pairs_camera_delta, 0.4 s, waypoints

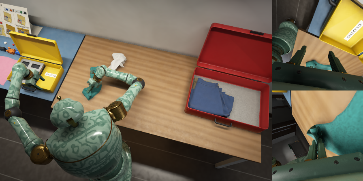R -370 9 1581, -57 75 34, 47 -4 88, 4. L -683 -46 1469, 28 43 86, 4 -90 44, 66. Base. Camera 1457, -2 -44 -90

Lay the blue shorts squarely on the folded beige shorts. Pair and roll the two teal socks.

R: position x=+6 y=-5 z=+6 rotation rx=-4.6 ry=-4.3 rz=+2.6 grip=-2 | L: position x=+0 y=+0 z=+0
